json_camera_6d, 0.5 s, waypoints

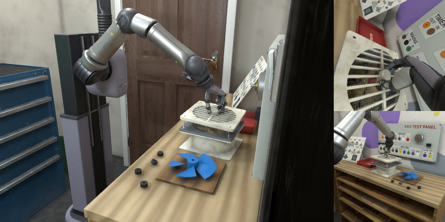R 180 -2 984, -1 94 33, 94 -11 34, 25, tips 13 21 104, 20 59 105, 5 59 105, -9 36 47. Base. Camera 463, 0 -94 -33
{"arm": {"position": [0.180, -0.002, 0.984], "rotation": [-0.353, -0.309, 0.883, 0.936, -0.111, 0.335], "gripper": 0.025, "thumb": [0.013, 0.021, 0.104], "index": [0.020, 0.059, 0.105], "middle": [0.005, 0.059, 0.105], "ring": [-0.009, 0.036, 0.047]}, "base": [0.000, 0.000, 0.000]}

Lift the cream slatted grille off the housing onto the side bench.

{"arm": {"position": [0.180, -0.007, 0.983], "rotation": [-0.354, -0.309, 0.883, 0.935, -0.112, 0.336], "gripper": 0.011, "thumb": [0.013, 0.040, 0.098], "index": [0.018, 0.049, 0.102], "middle": [0.005, 0.051, 0.102], "ring": [-0.009, 0.036, 0.047]}, "base": [0.000, 0.000, 0.000]}
